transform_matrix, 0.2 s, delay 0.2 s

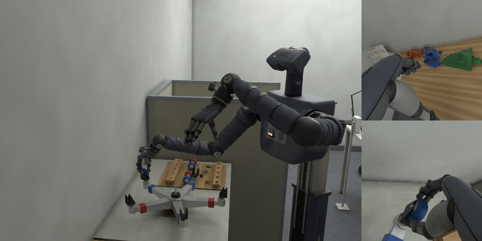R 528 -573 898, 1 -1 -100, 34 -94 1, 41, tips 15 19 124, 24 75 125, 6 75 125, -10 43 56, -22 41 51. L 545 97 1280, 0 0 -100, -100 0 0, 96, tips 15 12 123, 21 -106 124, 4 -106 125, -13 -107 122, -28 -104 102. Base. Camera 1134 1150 1672, -42 -87 -26, -90 43 0
right matrix: 0.940 0.340 0.012 0.528 0.340 -0.940 -0.008 -0.573 0.008 0.012 -1.000 0.898; gripper: 0.041; thumb: 0.015 0.019 0.124; index: 0.024 0.075 0.125; middle: 0.006 0.075 0.125; ring: -0.010 0.043 0.056; little: -0.022 0.041 0.051
left matrix: 0.000 -1.000 0.001 0.545 -1.000 0.000 -0.001 0.097 0.001 -0.001 -1.000 1.280; gripper: 0.096; thumb: 0.015 0.012 0.123; index: 0.021 -0.106 0.124; middle: 0.004 -0.106 0.125; ring: -0.013 -0.107 0.122; little: -0.028 -0.104 0.102
base: 0.000 0.000 0.000

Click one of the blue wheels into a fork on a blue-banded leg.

right matrix: 0.940 0.340 0.001 0.527 0.340 -0.940 0.003 -0.573 0.002 -0.002 -1.000 0.908; gripper: 0.026; thumb: 0.018 0.049 0.116; index: 0.022 0.058 0.122; middle: 0.006 0.059 0.120; ring: -0.010 0.043 0.055; little: -0.021 0.041 0.052
left matrix: 0.000 -1.000 0.000 0.546 -1.000 0.000 0.000 0.095 0.000 0.000 -1.000 1.280
